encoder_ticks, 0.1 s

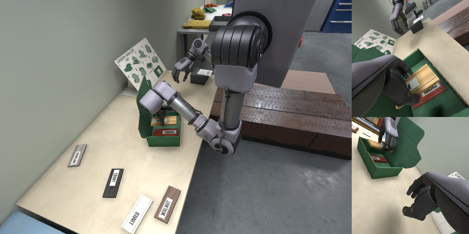R joints 4 1 119 40 -93 -46, 450 -150 133, 9 15 -98, 49 85 17, 31, tips 14 24 124, 23 70 125, 5 70 125, -13 71 121, -33 70 110. L joints -8 0 131 31 -100 -48, 356 180 111, 0 1 -100, -51 86 1, 51, tips 15 -13 124, 23 -78 126, 5 -78 126, -13 -77 121, -33 -71 109. Torso joints 494. Base. Camera -71 652 714, 43 -59 -68, -84 -53 -7
2099,2062,3399,2508,985,1519,31,14,24,124,23,70,125,5,70,125,-13,71,121,-33,70,110,1958,2046,3536,2404,905,1507,51,15,-13,124,23,-78,126,5,-78,126,-13,-77,121,-33,-71,109,494,0,0,2048

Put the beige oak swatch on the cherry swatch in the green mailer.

2099,2061,3399,2507,985,1519,31,14,24,124,22,70,125,5,70,125,-13,70,121,-33,70,110,1949,2056,3505,2419,940,1484,36,17,-38,120,22,-65,123,5,-69,124,-14,-74,121,-33,-71,109,494,0,0,2048
